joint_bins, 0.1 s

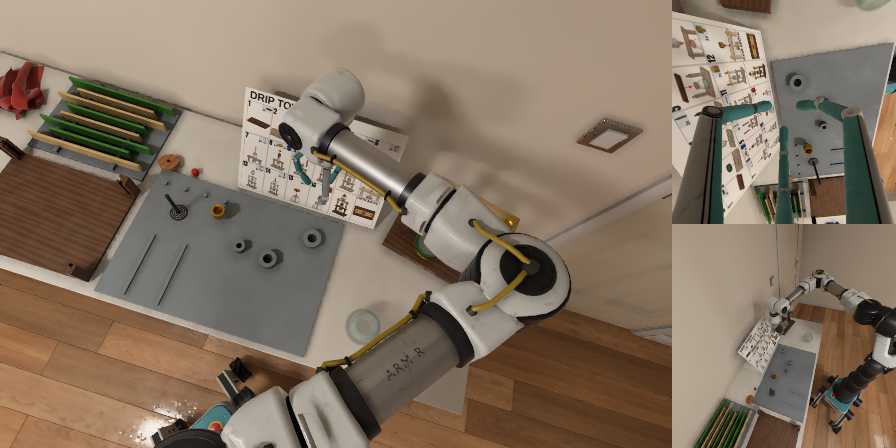R joints 76 107 -85 112 91 -80 -76, 302 -647 247, 0 2 -100, 14 99 2, 43, tips 0 -28 200, 24 14 199, -24 14 199. Torso joints 450. Base. Camera 44 -343 1001, 20 -33 -92, -69 -72 10

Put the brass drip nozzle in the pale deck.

125 120 126 129 123 133 135 63 128 128 128 128 128 128 128 128 128 128 128 128 128
